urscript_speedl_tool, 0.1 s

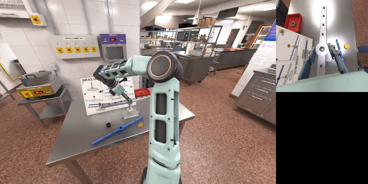R -70 404 565, 45 84 31, 58 -1 -81, 48. Base. Camera 551, 0 51 86, 100 0 0

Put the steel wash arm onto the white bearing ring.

speedl(in_tool([-0.060, -0.004, 0.097, 0.00, 0.00, 0.00]), a=5)
rq_move(185)
set_base([0.000, 0.000, 0.00])
